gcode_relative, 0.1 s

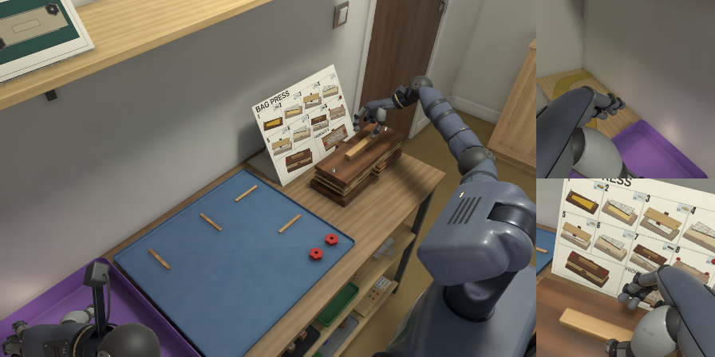R 549 -597 180, 4 48 -88, 100 -6 1, 46, tips 15 16 125, 24 77 126, 6 77 126, -10 40 66, -21 39 59. L 535 447 421, 69 -33 -65, -48 -87 -7, 96, tips 15 12 123, 21 -106 124, 4 -106 125, -13 -107 122, -28 -104 102. Camera 66 488 1029, 47 -56 -68, -77 -64 -1

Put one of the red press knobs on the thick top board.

T1 G91 G1 X0.3 Y-0.3 Z1.8 A0.0 B0.0 C0.0 S46.0
